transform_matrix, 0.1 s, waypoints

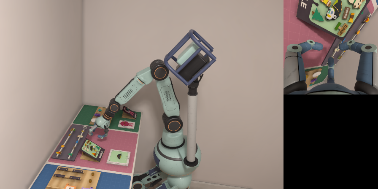R 462 -38 88, 47 -3 -88, 83 -31 46, 46, tips 0 -31 133, 27 15 132, -26 16 133. Base. Camera 495 1226 1004, -22 -88 -43, -98 19 11
matrix: 0.290 0.833 0.472 0.462 0.950 -0.311 -0.035 -0.038 0.118 0.458 -0.881 0.088; gripper: 0.046; thumb: 0.000 -0.031 0.133; index: 0.027 0.015 0.132; middle: -0.026 0.016 0.133
base: 0.000 0.000 0.000

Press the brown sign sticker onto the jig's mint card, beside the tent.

matrix: 0.303 0.847 0.436 0.498 0.944 -0.328 -0.018 -0.076 0.128 0.417 -0.900 0.086
